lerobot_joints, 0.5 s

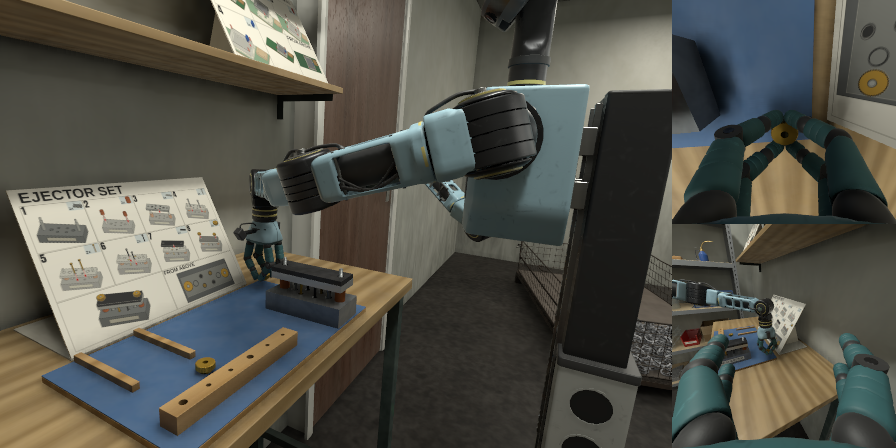R joints 11 30 33 100 -71 92 -147, 473 -321 1157, 46 89 -7, 89 -46 2, 112, tips 19 -66 131, 19 66 131, -19 66 131, -19 -66 131. L joints 72 8 -79 51 -110 85 38, 578 58 907, 1 0 -100, 100 -9 1, 0, tips 19 8 130, 19 -8 131, -19 -7 131, -19 10 131. Torso joints 756. Base. Camera 5 774 1226, 46 -87 -20, -88 -47 4
{"right_j1.pos": 10.8, "right_j2.pos": 29.9, "right_j3.pos": 32.6, "right_j4.pos": 100.3, "right_j5.pos": -71.4, "right_j6.pos": 91.8, "right_j7.pos": -147.0, "right_grip.pos": 100, "right_thumb_x.pos": 18.6, "right_thumb_y.pos": -65.8, "right_thumb_z.pos": 131.2, "right_index_x.pos": 18.6, "right_index_y.pos": 65.7, "right_index_z.pos": 131.2, "right_middle_x.pos": -18.6, "right_middle_y.pos": 65.7, "right_middle_z.pos": 131.2, "right_ring_x.pos": -18.6, "right_ring_y.pos": -65.7, "right_ring_z.pos": 131.2, "left_j1.pos": 71.9, "left_j2.pos": 7.6, "left_j3.pos": -79.2, "left_j4.pos": 51.2, "left_j5.pos": -109.5, "left_j6.pos": 84.7, "left_j7.pos": 37.8, "left_grip.pos": 0, "left_thumb_x.pos": 19.0, "left_thumb_y.pos": 7.8, "left_thumb_z.pos": 130.1, "left_index_x.pos": 18.6, "left_index_y.pos": -8.4, "left_index_z.pos": 130.7, "left_middle_x.pos": -18.6, "left_middle_y.pos": -7.1, "left_middle_z.pos": 130.8, "left_ring_x.pos": -18.6, "left_ring_y.pos": 9.6, "left_ring_z.pos": 130.5, "t1.pos": 756.1, "forward.pos": 0.0, "left.pos": 0.0, "turn_left.pos": 0.0}

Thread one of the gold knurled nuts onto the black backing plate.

{"right_j1.pos": 10.8, "right_j2.pos": 29.9, "right_j3.pos": 32.6, "right_j4.pos": 100.3, "right_j5.pos": -71.4, "right_j6.pos": 91.8, "right_j7.pos": -147.0, "right_grip.pos": 100, "right_thumb_x.pos": 18.6, "right_thumb_y.pos": -65.8, "right_thumb_z.pos": 131.2, "right_index_x.pos": 18.6, "right_index_y.pos": 65.7, "right_index_z.pos": 131.2, "right_middle_x.pos": -18.6, "right_middle_y.pos": 65.7, "right_middle_z.pos": 131.2, "right_ring_x.pos": -18.6, "right_ring_y.pos": -65.7, "right_ring_z.pos": 131.2, "left_j1.pos": 73.9, "left_j2.pos": 20.3, "left_j3.pos": -74.8, "left_j4.pos": 75.6, "left_j5.pos": -107.2, "left_j6.pos": 95.2, "left_j7.pos": 70.0, "left_grip.pos": 0, "left_thumb_x.pos": 18.1, "left_thumb_y.pos": 2.3, "left_thumb_z.pos": 127.7, "left_index_x.pos": 18.6, "left_index_y.pos": 1.1, "left_index_z.pos": 126.6, "left_middle_x.pos": -18.6, "left_middle_y.pos": 2.6, "left_middle_z.pos": 126.2, "left_ring_x.pos": -18.6, "left_ring_y.pos": 0.6, "left_ring_z.pos": 126.4, "t1.pos": 756.1, "forward.pos": -0.1, "left.pos": 0.2, "turn_left.pos": 0.0}
